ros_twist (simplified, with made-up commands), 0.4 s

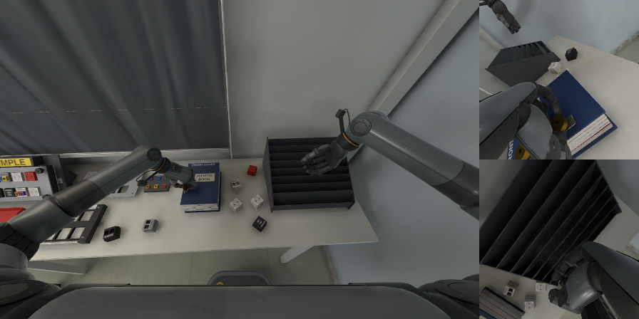R 501 -250 252, -3 87 -50, 2 -49 -87, 13, tips 17 32 123, 25 62 125, 6 61 125, -14 62 121. L 482 231 99, 0 0 -100, -1 100 0, 16, tips 17 -24 108, 26 -69 109, 6 -44 74, -13 -40 67. Base. Head 0 50. Camera 128 -1 721, 64 0 -77, 0 -100 0

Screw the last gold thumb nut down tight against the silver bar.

right_twist: {linear: {x: 0.000, y: 0.000, z: 0.000}, angular: {x: 0.00, y: 0.00, z: 0.00}}
right_gripper: {position: 0.014}
right_thumb: {thumb_x: 0.000, thumb_y: 0.000, thumb_z: 0.000}
right_index: {index_x: 0.000, index_y: 0.000, index_z: 0.000}
right_middle: {middle_x: 0.000, middle_y: 0.000, middle_z: 0.000}
right_ring: {ring_x: 0.000, ring_y: 0.000, ring_z: 0.000}
left_twist: {linear: {x: 0.000, y: 0.011, z: 0.001}, angular: {x: 0.00, y: 0.01, z: 1.94}}
left_gripper: {position: 0.016}
left_thumb: {thumb_x: 0.000, thumb_y: 0.000, thumb_z: 0.000}
left_index: {index_x: 0.000, index_y: 0.000, index_z: 0.000}
left_middle: {middle_x: 0.000, middle_y: 0.000, middle_z: 0.000}
left_ring: {ring_x: 0.000, ring_y: 0.000, ring_z: 0.000}
cmd_vel: {linear: {x: 0.000, y: 0.000}, angular: {z: 0.000}}
head: {pan: 0.00, tilt: 0.00}
